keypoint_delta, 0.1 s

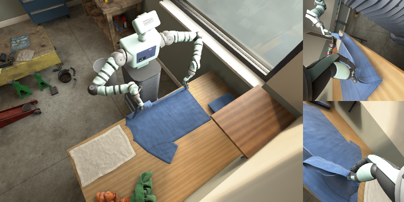R -55 1192 595, 0 100 0, 53 0 -85, 0, tips 13 33 106, 18 45 106, 4 44 106. L 365 1254 864, 21 91 -34, 84 0 54, 0, tips 15 -53 97, 16 -61 104, 5 -26 98. Base. Camera 1342, 2 88 48, 100 -3 0

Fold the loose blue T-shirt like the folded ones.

R508506487497500505497501505t507545468i496469481m501485490 L508500488495505514488505509t504481483i501524492m500501499 B500500500
